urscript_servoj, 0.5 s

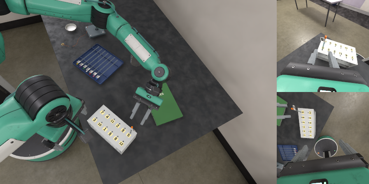R joints 103 20 -88 90 -78 97 -109, 587 -27 295, 0 0 -100, 0 -100 0, 110. L joints 77 33 -81 59 133 -70 -81, 743 138 150, -6 -82 -57, -100 7 0, 38. Torso joints 615. Camera 779 -84 807, -12 45 -88, 90 42 10
servoj([1.7919, 0.3505, -1.5308, 1.5725, -1.3644, 1.6850, -1.9031]) # right
rq_move(0) # right
servoj([1.3435, 0.5726, -1.4072, 1.0316, 2.3298, -1.2199, -1.4070]) # left
rq_move(167) # left
set_torso([0.615])

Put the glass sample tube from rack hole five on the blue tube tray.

servoj([1.3255, 0.5552, -1.4059, 1.0306, 2.3191, -1.1987, -1.4082]) # left
